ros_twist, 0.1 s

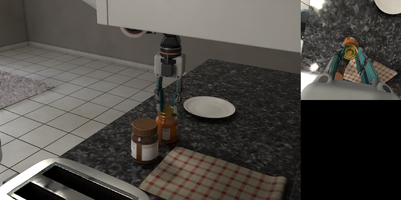R 728 -311 127, 1 0 -100, 86 -50 1, 40. Camera 438 -1158 533, 24 88 -40, 97 -25 2

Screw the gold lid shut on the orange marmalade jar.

twist: {linear: {x: -0.004, y: 0.005, z: -0.030}, angular: {x: 0.00, y: 0.00, z: 0.00}}
gripper: {position: 0.040}
